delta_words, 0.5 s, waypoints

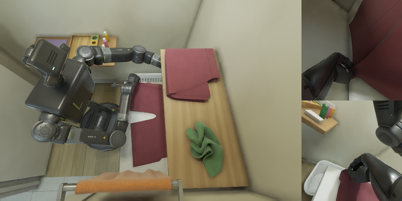R -113 952 559, 5 96 26, 16 -27 95, 0, tips 19 50 120, 22 59 126, 4 51 123, -13 51 122, -28 52 109. L 317 955 465, 35 93 14, -44 3 90, 0, tips 16 -46 120, 20 -62 125, 5 -61 125, -12 -57 122, -28 -58 109. Base. Camera 987, 2 92 39, 100 -3 0

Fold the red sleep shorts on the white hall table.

R left 2 up 4 away 44 tipaway 10 cw 2 tipright 2t501525484i498478490m500495497r500500500l500500500 L right 1 up 4 away 41 tipaway 4 cw 3 tipright 4 close 1t504475486i500521492m500510496r500501500l500500500 B500500500
